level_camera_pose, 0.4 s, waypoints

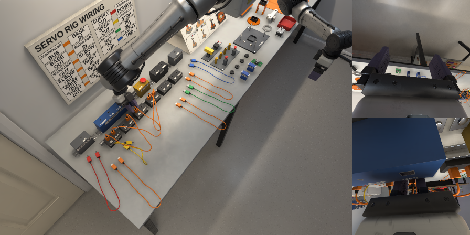R -212 930 613, 40 86 -31, 61 0 79, 22. L 662 816 746, 0 100 0, -62 0 -79, 94. Base. Camera 1760, 0 86 51, 100 0 0
R447732403540586469561500579022 L666704436500600500438500421094 B500500500

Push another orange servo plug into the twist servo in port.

R449721403524595480561501580022
